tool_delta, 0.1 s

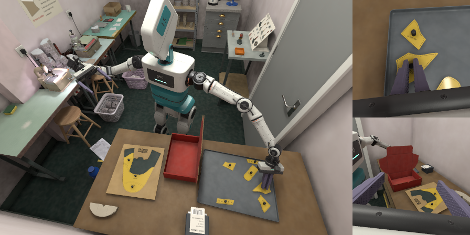R -477 650 770, 78 23 -58, -61 10 -79, 128. L 526 1046 274, -5 85 -52, -100 0 9, 11. Base. Camera 1078, -1 79 62, 100 2 0

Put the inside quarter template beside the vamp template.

R500500500 L510501485500500500489 B500500500
